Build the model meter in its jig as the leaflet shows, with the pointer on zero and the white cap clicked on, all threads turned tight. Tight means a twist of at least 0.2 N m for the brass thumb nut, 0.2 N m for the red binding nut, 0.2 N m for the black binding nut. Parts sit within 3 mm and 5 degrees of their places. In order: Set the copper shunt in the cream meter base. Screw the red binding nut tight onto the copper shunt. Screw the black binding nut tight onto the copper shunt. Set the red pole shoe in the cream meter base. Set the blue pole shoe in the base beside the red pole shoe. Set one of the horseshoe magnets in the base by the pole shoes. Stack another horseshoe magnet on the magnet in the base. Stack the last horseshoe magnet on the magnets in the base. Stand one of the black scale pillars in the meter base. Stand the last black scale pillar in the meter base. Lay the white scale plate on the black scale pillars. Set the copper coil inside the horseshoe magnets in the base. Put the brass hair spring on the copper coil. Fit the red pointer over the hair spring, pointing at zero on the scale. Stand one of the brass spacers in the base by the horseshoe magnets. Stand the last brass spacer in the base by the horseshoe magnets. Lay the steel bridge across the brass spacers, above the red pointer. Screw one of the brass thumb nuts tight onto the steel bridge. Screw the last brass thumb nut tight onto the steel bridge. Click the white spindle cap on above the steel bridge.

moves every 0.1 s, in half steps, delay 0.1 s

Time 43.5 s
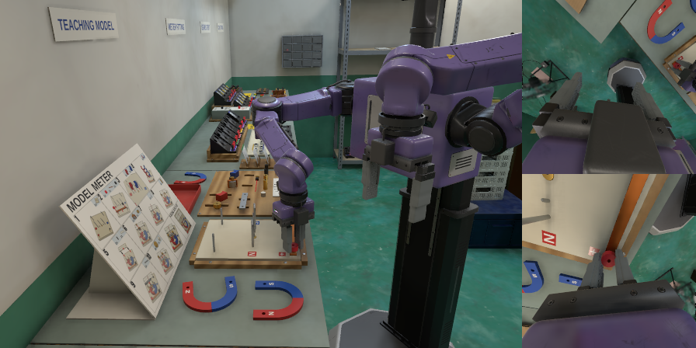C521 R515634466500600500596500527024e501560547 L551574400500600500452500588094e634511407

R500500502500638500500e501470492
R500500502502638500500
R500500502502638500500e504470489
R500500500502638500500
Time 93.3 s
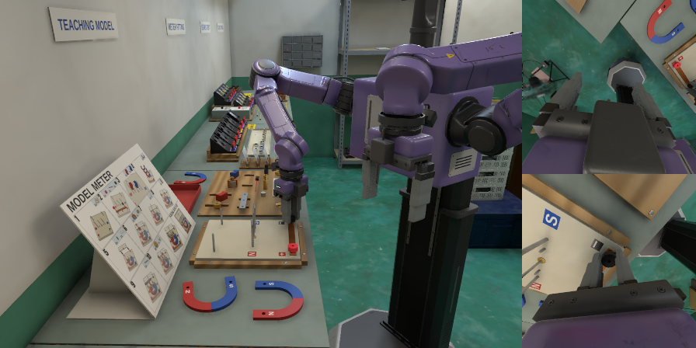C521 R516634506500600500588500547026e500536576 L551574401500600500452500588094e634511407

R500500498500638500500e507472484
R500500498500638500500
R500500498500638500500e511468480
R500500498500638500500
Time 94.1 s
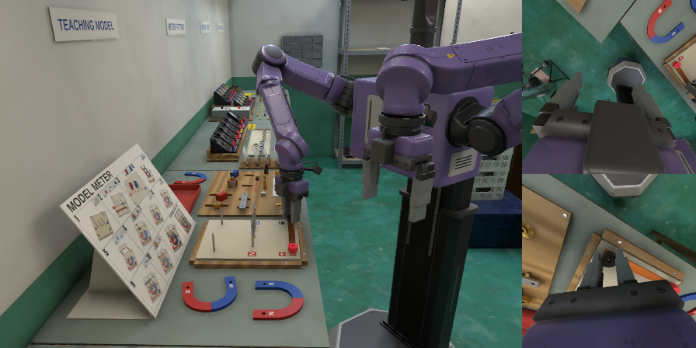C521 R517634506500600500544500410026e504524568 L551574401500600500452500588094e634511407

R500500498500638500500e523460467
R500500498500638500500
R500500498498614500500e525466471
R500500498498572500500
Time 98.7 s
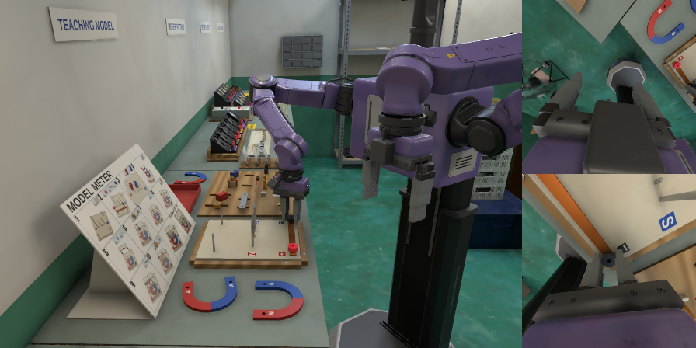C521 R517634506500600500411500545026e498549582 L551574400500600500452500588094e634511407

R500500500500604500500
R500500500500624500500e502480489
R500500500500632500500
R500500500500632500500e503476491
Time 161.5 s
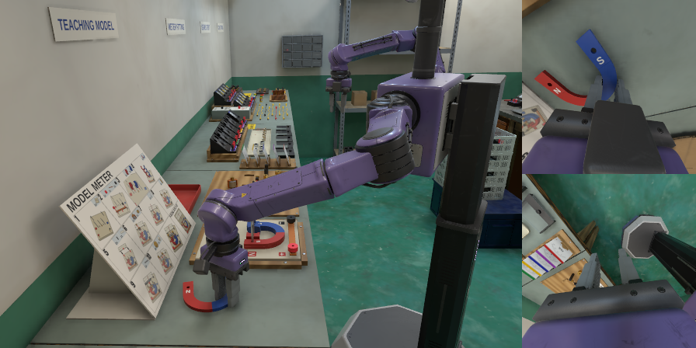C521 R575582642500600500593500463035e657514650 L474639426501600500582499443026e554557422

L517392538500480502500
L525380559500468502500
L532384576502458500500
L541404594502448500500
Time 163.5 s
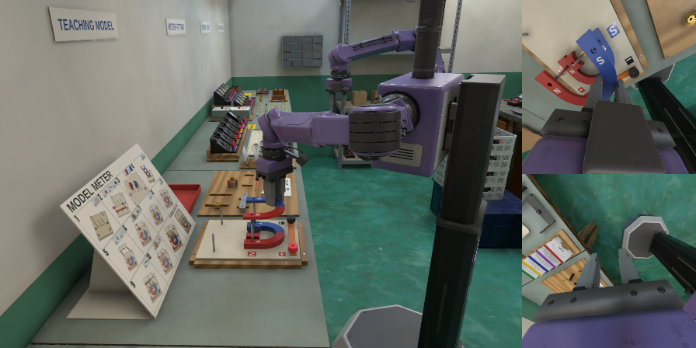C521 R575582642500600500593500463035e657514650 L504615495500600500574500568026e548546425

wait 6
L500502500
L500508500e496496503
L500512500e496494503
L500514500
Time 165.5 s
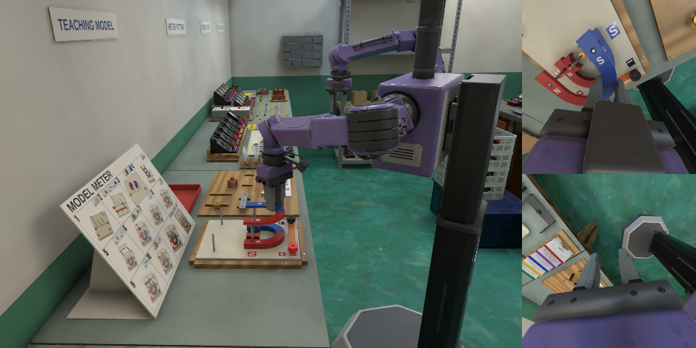C521 R575582642500600500593500463035e657514650 L504621495500600500574500567026e546546426

L502558498
L502550498
L502534500
L500520500
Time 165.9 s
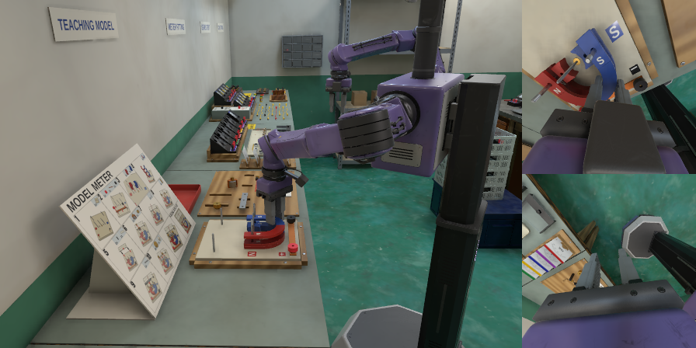C521 R575582642500600500593500463035e657514650 L504631495500600500574500567026e544548426

L502512500
hold
hold
hold
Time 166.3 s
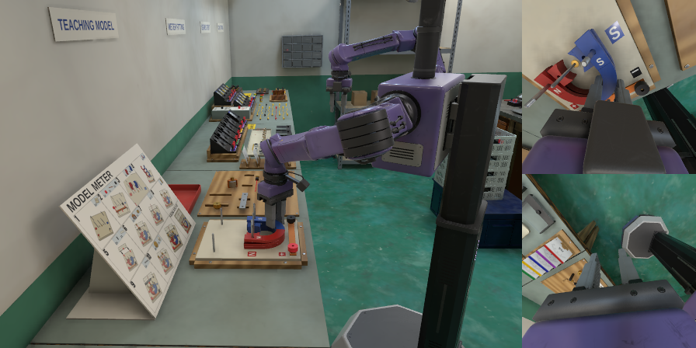C521 R575582642500600500593500463035e657514650 L504632495498600500574501567026e544548427

L502508500500502498500
hold
hold
hold
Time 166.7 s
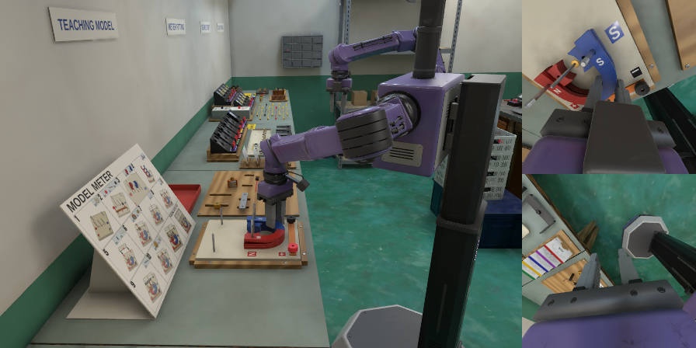C521 R575582642500600500593500463035e657514650 L504632495498600499574502567026e543548427

L500500500
L500494500
L500492500
hold
L502494500
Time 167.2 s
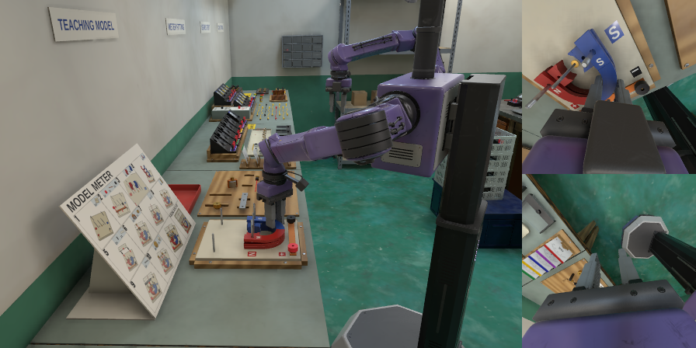C521 R575582642500600500593500463035e657514650 L504631495500600500574500567026e544548427

hold
hold
hold
L500502500
L500504500
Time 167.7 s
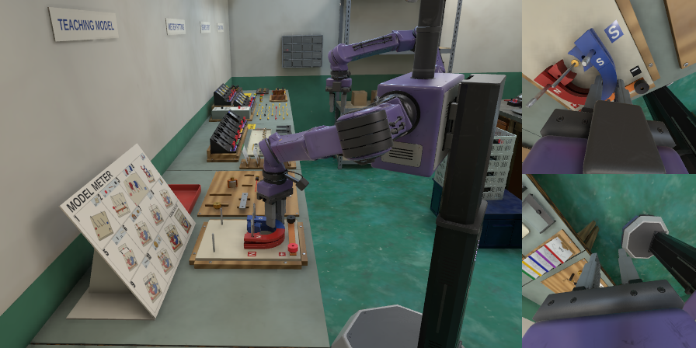C521 R575582642500600500593500463035e657514650 L504631495500600500574500567026e544548426

L500508500
L500508500
hold
hold
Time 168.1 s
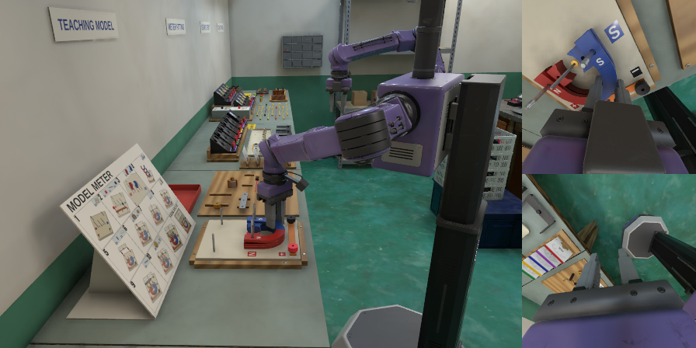C521 R575582642500600500593500463035e657514650 L504632495500600499575501567026e543548427

hold
hold
L500498500
L500492500
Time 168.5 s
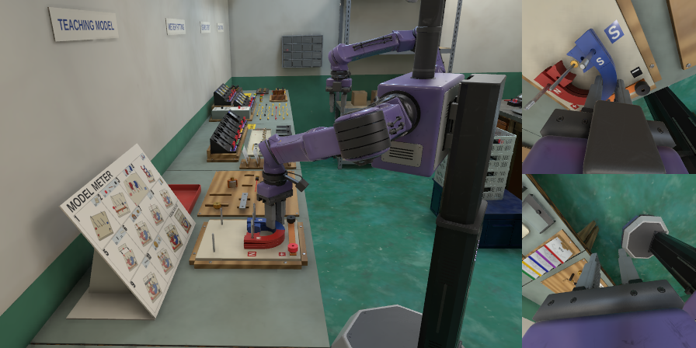C521 R575582642500600500593500463035e657514650 L504632495500600499575501567026e543548427

hold
hold
hold
hold
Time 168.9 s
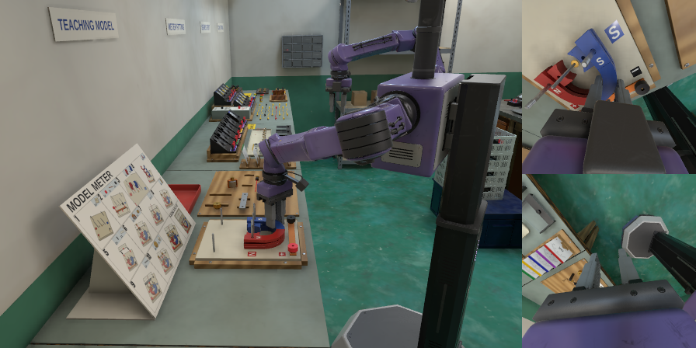C521 R575582642500600500593500463035e657514650 L504631495500600500574500567026e544548427

L500502500
L500508498
hold
hold
hold
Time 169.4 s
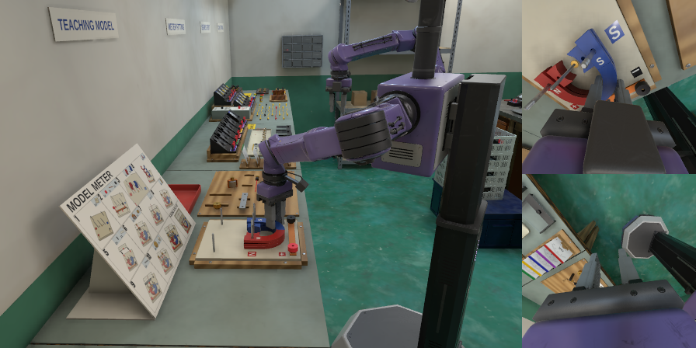C521 R575582642500600500593500463035e657514650 L504632495500600499574501567026e543548427

hold
L500504500502500500510
L500504500502500500509
hold
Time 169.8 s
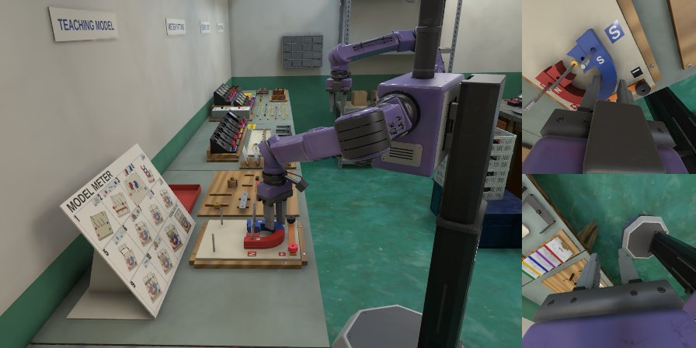C521 R575582642500600500593500463035e657514650 L504633495500600499574500567035e543548427

hold
hold
hold
L500478500
L501456508
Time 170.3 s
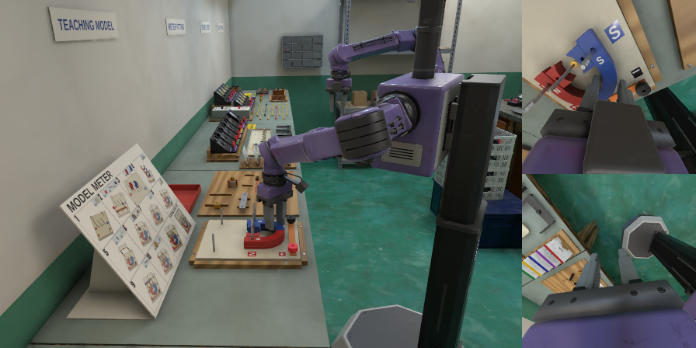C521 R575582642500600500593500463035e657514650 L504632495500600500574500567035e543548427

L499442539500498500500
L497444576500496500495
L496462613
L494480633500496500500
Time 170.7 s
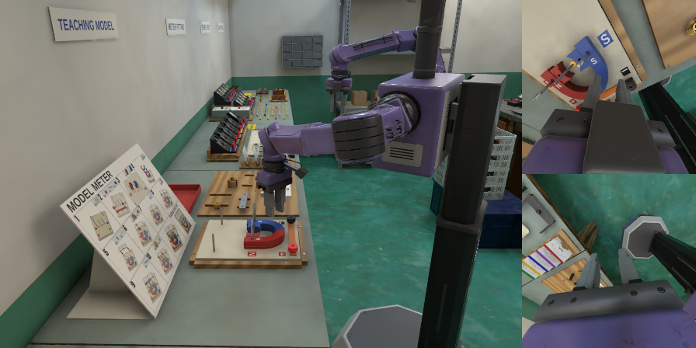C521 R575582642500600500593500463035e657514650 L504623505500600500573500568030e537552430

L495494641500496500500
L495498643500494500500
L497498643e406572621
L496498645500496502500e419566624
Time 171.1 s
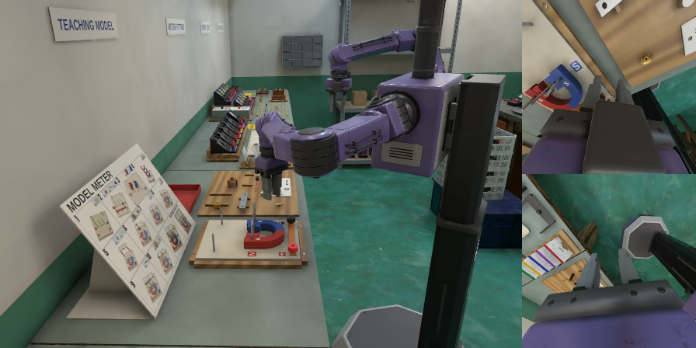C521 R575582642500600500593500463035e657514650 L503622529500600499571500570030e519564447

L496500645502496502500e432556632
L496500645502494502500e444540638
L496498645e456530638
L495498643500496500500e467522642
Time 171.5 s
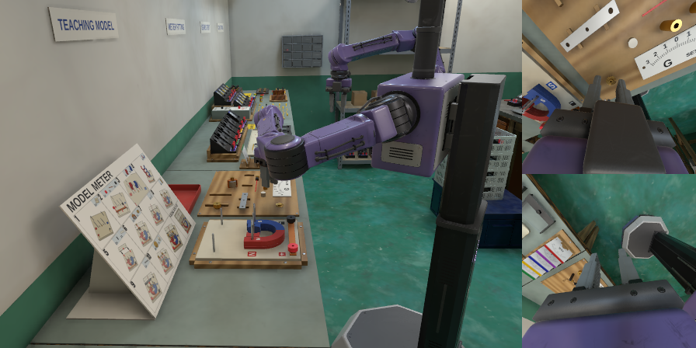C521 R575582642500600500593500463035e657514650 L502622553500600499569500572030e508572470

L495498643500496500500e479518642
L495500643502494500500e489510642
L495500643e501506640
L493500643502496502500e513502638
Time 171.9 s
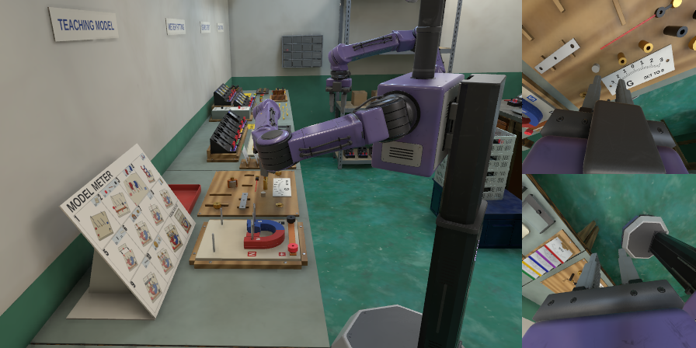C521 R575582642500600500593500463035e657514650 L501622577501600499567500574030e505574494

L495500641502496502500e523496640
L494502633500496502500e534494634
L495510609502496502500e536498607
L495518576
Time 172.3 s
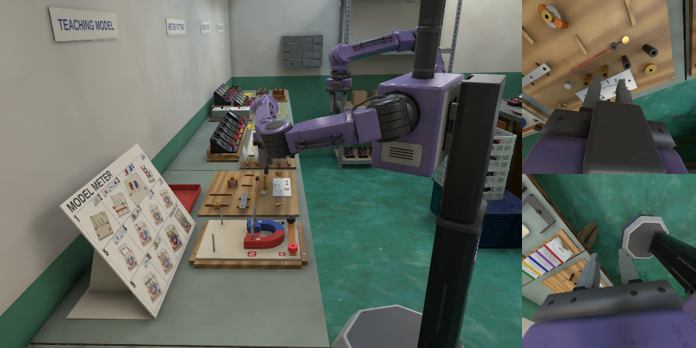C521 R575582642500600500593500463035e657514650 L500622600501600499566501575030e510573518

L497518541502498502500
hold
L496504503
hold
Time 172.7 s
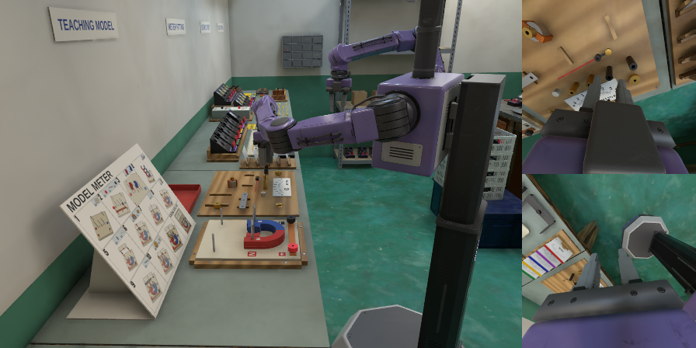C521 R575582642500600500593500463035e657514650 L500624605500600499565501576030e512574523

hold
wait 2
L498516500
L498534502
L500548502
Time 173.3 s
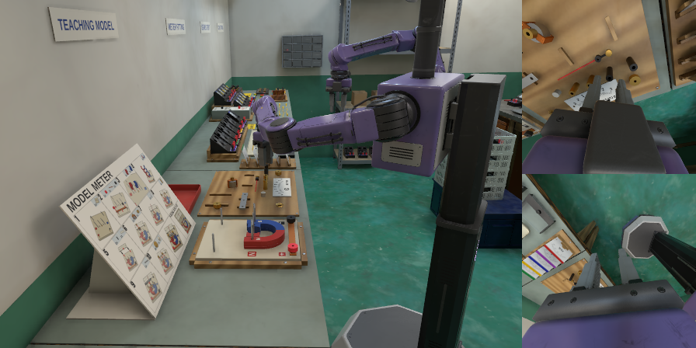C521 R575582642500600500593500463035e657514650 L500625605500600500565500576030e513575523

L500548502e508524501
L500536500e506520501
L500524500e506516497
hold
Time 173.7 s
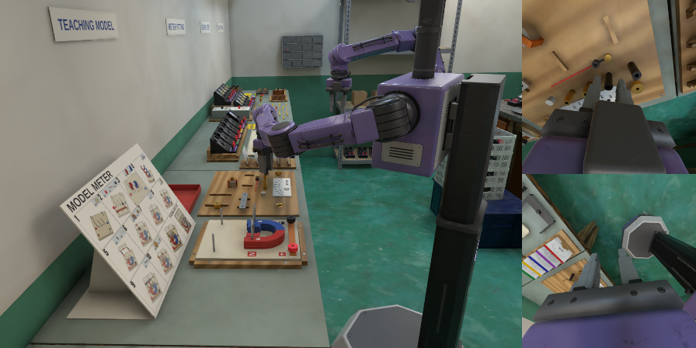C521 R575582642500600500593500463035e657514650 L500633606500600499565500576030e514578523

hold
L500500500
L500500500500500500470
hold
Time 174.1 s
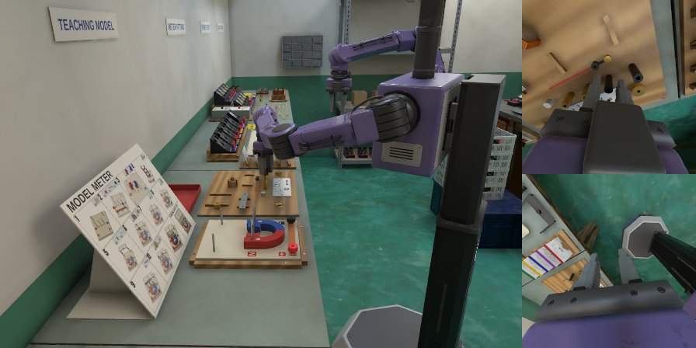C521 R575582642500600500593500463035e657514650 L500634606500600500565500576028e514578523

hold
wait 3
L500478500
L499454496
L494428479e481474475
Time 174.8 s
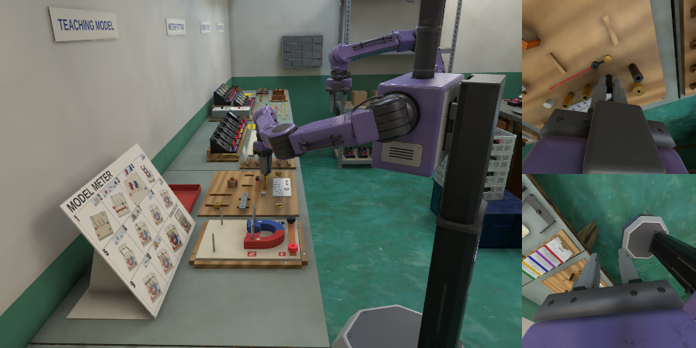C521 R575582642500600500593500463035e657514650 L500632606500600500565500576014e513577523

L488418453
L477434417500502500500
L468456388e460484391
L464480368500504498500e467498374
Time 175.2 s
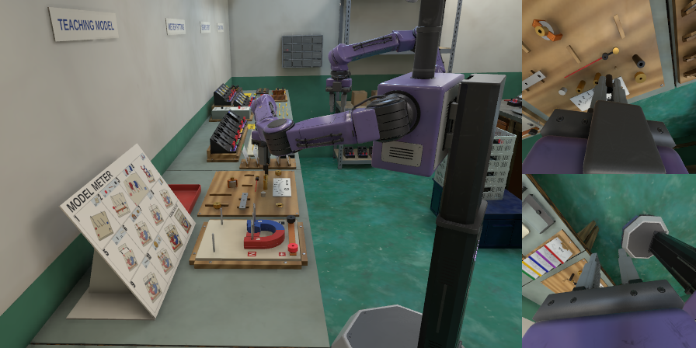C521 R575582642500600500593500463035e657514650 L497620597499600501566500576014e508572511

L463488362e476500370
L463490360498504498500e487496370
L462490358498504498500e497494370
L463490360498504498500e505490373
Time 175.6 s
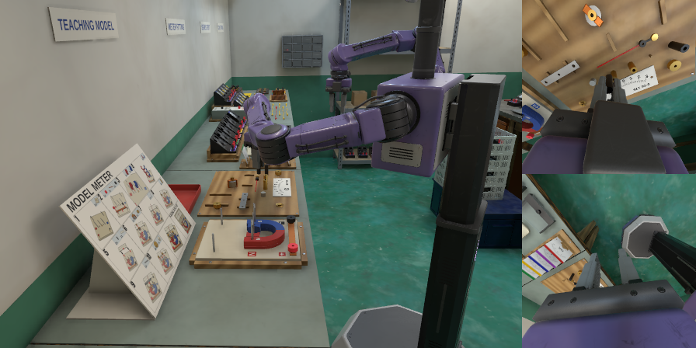C521 R575582642500600500593500463035e657514650 L491618575499600501567500574014e505572489

L462492358498504498500e516490373
L463492360498504500500e523484378
L463492360498504500500e531480381
L463490360498504500500e538476385
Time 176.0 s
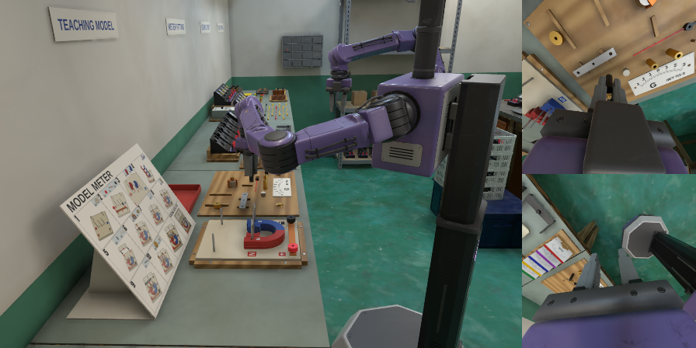C521 R575582642500600500593500463035e657514650 L485616551500600501569500573014e508570468

L463490360
L463490360500504498500
L461490361
L463490360500504500500
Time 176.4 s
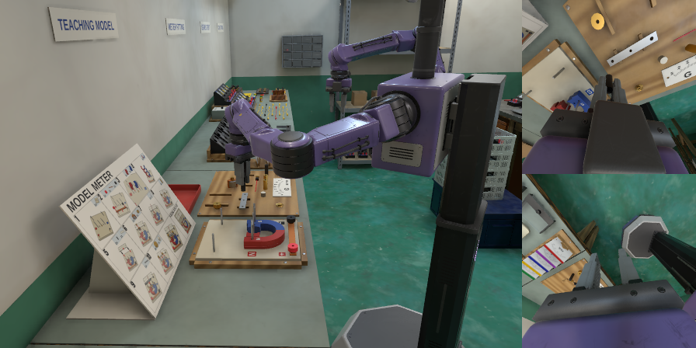C521 R575582642500600500593500463035e657514650 L479614528500600501570500571014e516564450

L463492362498504500500
L463492362498504500500
L463492362
L463492362500504500500
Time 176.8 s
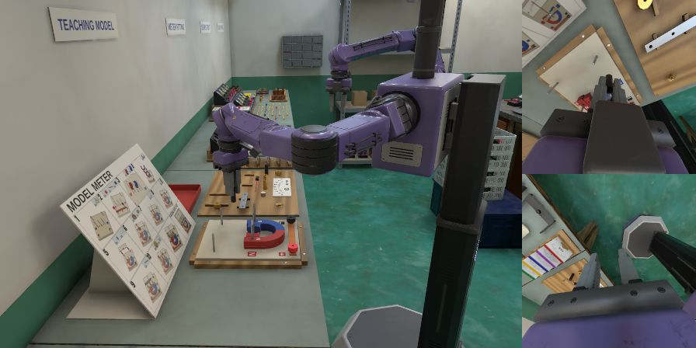C521 R575582642500600500593500463035e657514650 L472613505500600500572500569014e526557438

L463494362
L463494364500504500500
L464498370e537472477
L471510397498502500500
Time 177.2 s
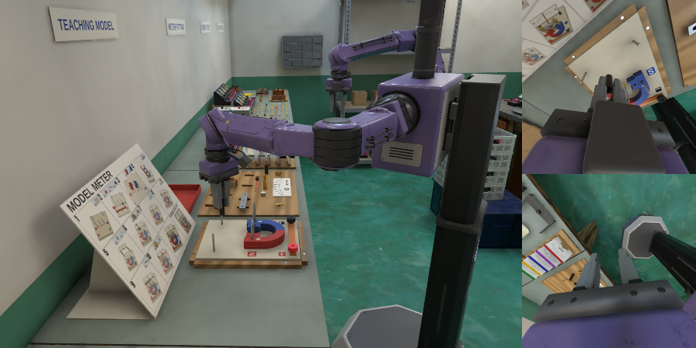C521 R575582642500600500593500463035e657514650 L466612481500600501573499568014e535553431

L481522430498502500500
L490522465
hold
hold
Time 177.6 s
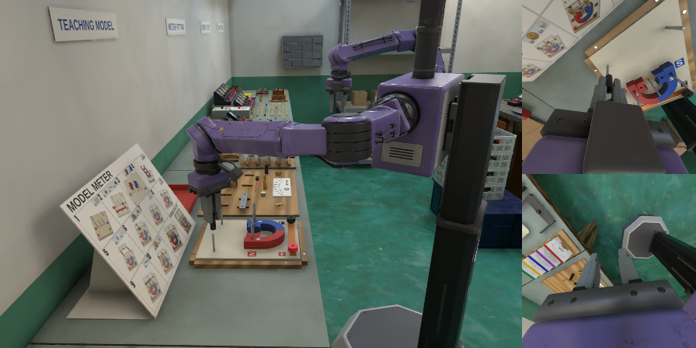C521 R575582642500600500593500463035e657514650 L463615470500600500574500567014e536551430

hold
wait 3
L500504500
L500510502
L500516502
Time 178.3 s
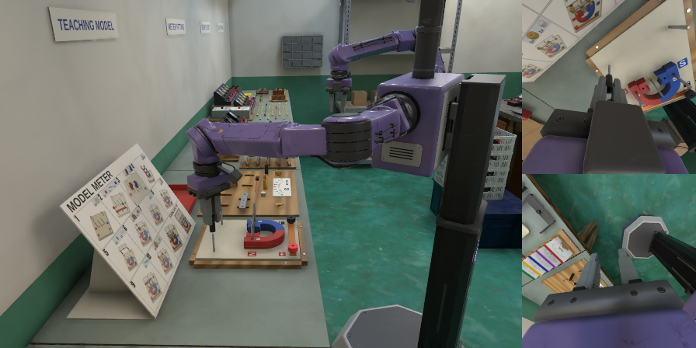C521 R575582642500600500593500463035e657514650 L463615470500600500574500567014e536551430

L500516502
L500512500
hold
hold
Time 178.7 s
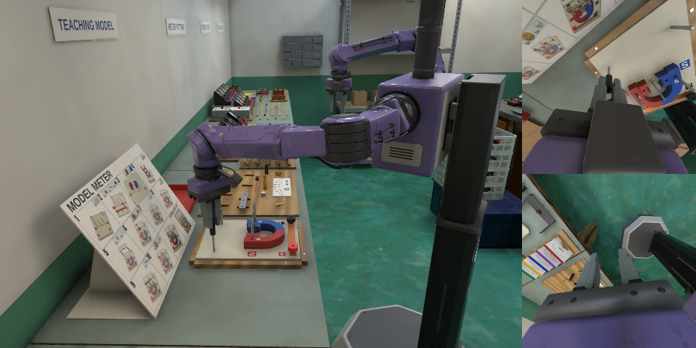C521 R575582642500600500593500463035e657514650 L463618470500600500574500567014e536551431

hold
L500514500
L500530500
L500546500
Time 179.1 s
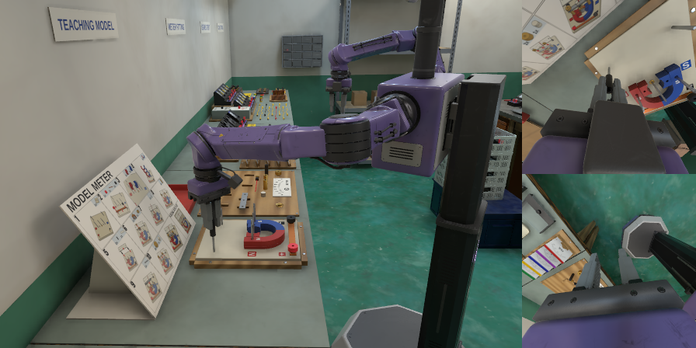C521 R575582642500600500593500463035e657514650 L463620470500600500574500567014e536552431

L500552500
L500548500
L500540500
L500528500
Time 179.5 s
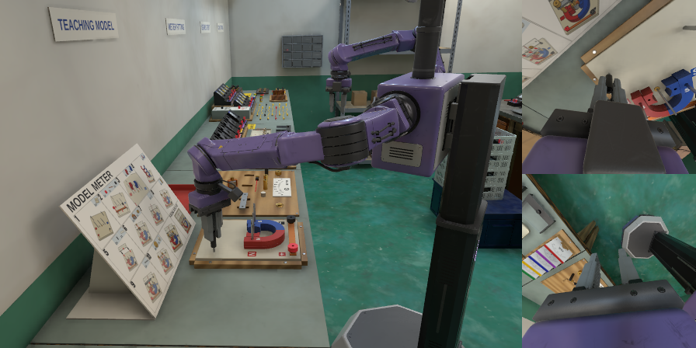C521 R575582642500600500593500463035e657514650 L463628470500600500574500567014e535553431

L502520500
hold
hold
L500502500
